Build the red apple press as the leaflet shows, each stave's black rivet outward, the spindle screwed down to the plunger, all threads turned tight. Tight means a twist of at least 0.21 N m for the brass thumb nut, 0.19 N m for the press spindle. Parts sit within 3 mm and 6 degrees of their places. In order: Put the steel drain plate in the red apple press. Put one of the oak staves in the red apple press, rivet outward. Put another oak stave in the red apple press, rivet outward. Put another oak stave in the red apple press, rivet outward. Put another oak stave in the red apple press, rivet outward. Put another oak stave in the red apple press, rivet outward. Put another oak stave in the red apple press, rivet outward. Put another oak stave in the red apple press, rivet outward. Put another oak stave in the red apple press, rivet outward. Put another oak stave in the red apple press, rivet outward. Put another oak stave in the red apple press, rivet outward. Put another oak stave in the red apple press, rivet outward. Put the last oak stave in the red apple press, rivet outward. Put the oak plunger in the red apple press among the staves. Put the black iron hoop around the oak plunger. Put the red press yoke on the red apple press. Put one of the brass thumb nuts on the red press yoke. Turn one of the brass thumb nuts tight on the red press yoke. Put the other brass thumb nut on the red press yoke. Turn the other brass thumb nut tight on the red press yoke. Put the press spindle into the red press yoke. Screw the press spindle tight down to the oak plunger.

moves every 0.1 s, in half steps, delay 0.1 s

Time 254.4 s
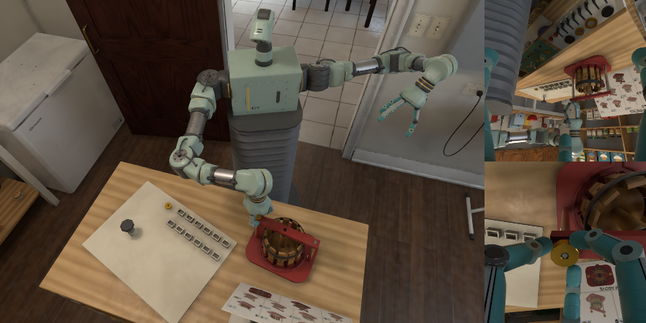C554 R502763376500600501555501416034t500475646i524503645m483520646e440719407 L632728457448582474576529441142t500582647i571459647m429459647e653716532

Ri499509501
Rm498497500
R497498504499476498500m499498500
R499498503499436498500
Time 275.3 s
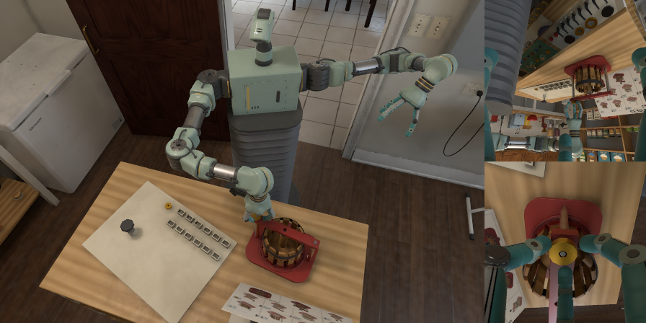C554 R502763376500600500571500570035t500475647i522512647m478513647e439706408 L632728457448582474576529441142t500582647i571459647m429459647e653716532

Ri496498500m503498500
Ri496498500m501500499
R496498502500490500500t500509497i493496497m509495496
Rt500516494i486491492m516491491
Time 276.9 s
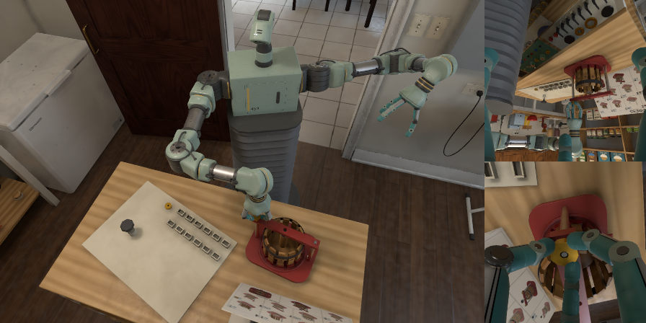C554 R502763376500600500596500530023t500479646i520498644m492516644e438710407 L632728457449582474576529441142t500582647i571459647m429459647e653717532

Rt501526485i466505482m515462477
Rt501524487i473512489m514459478
Rt501522488i477516492m512460480
Rt501520489i478519493m511462481
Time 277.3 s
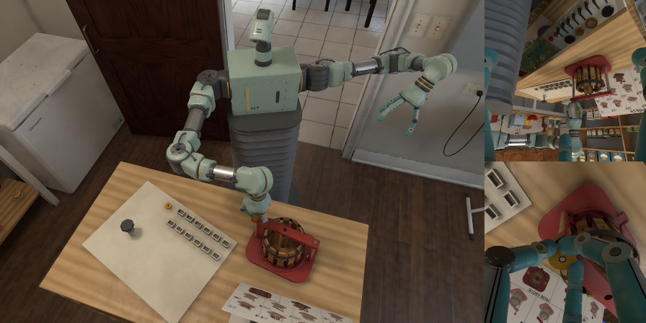C554 R502763378499600500599501489020t500481645i513493640m493519644e439712407 L632728458448582474576529441142t500582647i571459647m429459647e653717532

Rt501519490i479519494m510463483
R500496496499506498500t501518491i480519495m509464485
R500496496499538498500t501518491i481519495m508465485
R500496496497568499500t501518491
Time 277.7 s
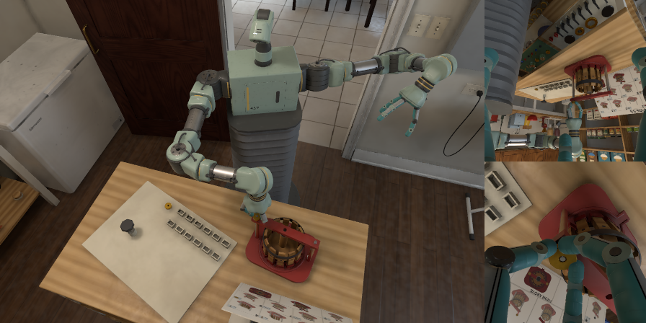C554 R502763377499600501599501488020t500481645i513493641m493519644e439712407 L632728457448582474576529441142t500582647i571459647m429459647e653717531

R500496496498566501500t501518491i482519496
Rt501518491m507465486
Rt500516492i487507495m511476489
R499494489497508499500t500514493i489508497m510476490
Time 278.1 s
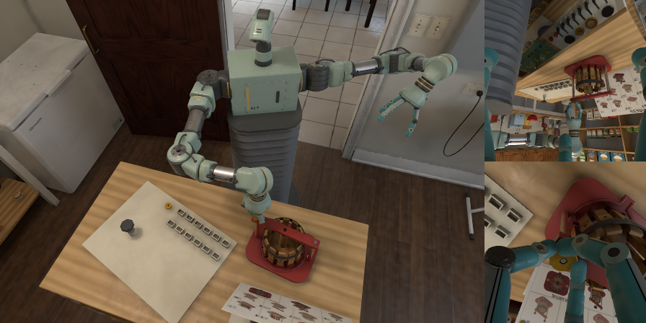C554 R502763378499600501592501460018t500482645i510492639m495521643e439714407 L632728457448582474576529441142t500582647i571459647m429459647e653717531

R497494490t500513494i491509498m508477491
Rt500512494i492510499m506478492
R498494492497506499500t500511495i493511500m504479494
R498494492497528499500i494511500m504480494
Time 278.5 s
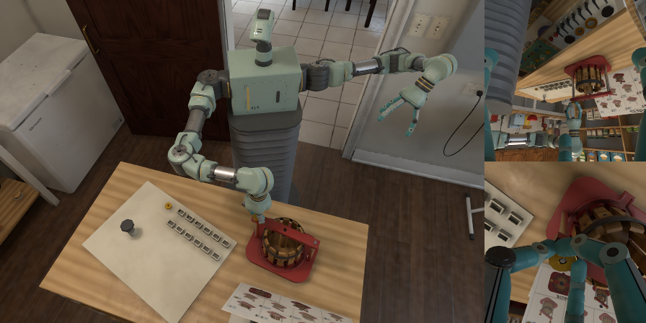C554 R502763378499600501590501456019t500482645i510491639m497520643e440714407 L632728457448582474576529441142t500582647i571459647m429459647e653717531

R498494492497554499500t500510495i495509500m504482494
R498494492497574499500t500506497i499512503m500484497
R498494492497582499500t500497500i507517506m489490501
R497494495497564499500t500491501i514521508m477496506
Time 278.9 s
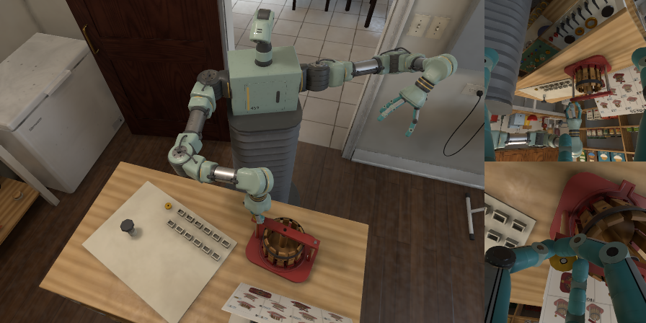C554 R502763378499600501579501438018t500482645i510490638m502519640e440716407 L632728457448582474576529441142t500582647i571459647m429459647e653717531

R493498495t500491501i514518507m474500507
Rt500493501i510514504m473500507
Rt500497501i504506502m479500504
Rt500500501m491498501
